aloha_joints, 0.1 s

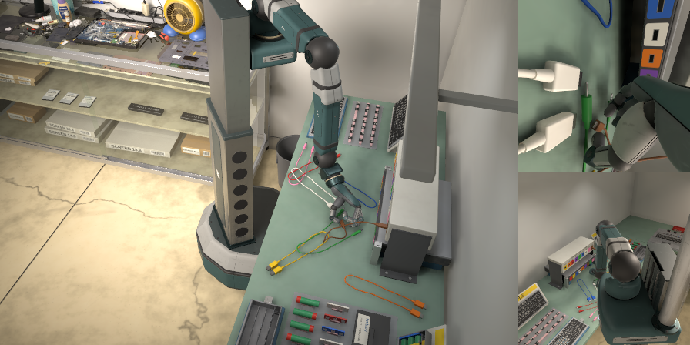R joints 83 86 87 -49 -59, 116 -597 6, -45 -55 -70, 77 -63 0, 17, tips 17 25 106, 17 70 108, 6 43 74. Torso joints 858. Base. Camera -495 -1496 1255, 24 68 -69, 95 -33 0
[1.442, 1.496, 1.521, -0.854, -1.036, 0.18, 0.017, 0.025, 0.106, 0.017, 0.070, 0.108, 0.006, 0.043, 0.074, 0.858, 0.000, 0.000, 0.000]

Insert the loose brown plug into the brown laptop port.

[1.440, 1.509, 1.508, -0.853, -1.035, 0.17, 0.017, 0.024, 0.106, 0.017, 0.069, 0.108, 0.006, 0.044, 0.075, 0.858, 0.000, 0.000, 0.000]
